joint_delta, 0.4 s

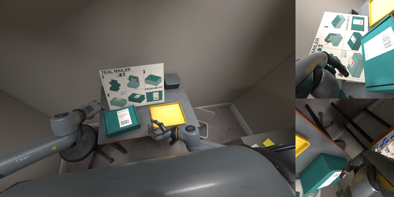R joints -14 60 -55 117 -42 9 -56, 334 -62 1000, 83 54 -14, -51 64 -57, 12, tips 17 26 124, 25 66 125, 6 43 75, -13 40 67. L joints 2 81 -52 129 -9 -29 42, 443 233 1033, 36 22 -91, -65 75 -8, 27, tips 17 -16 124, 26 -77 125, 6 -44 75, -13 -40 67. Torso joints 875. Base. Head -9 57. Camera 119 -10 1616, 53 -8 -84, -15 -99 0

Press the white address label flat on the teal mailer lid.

done
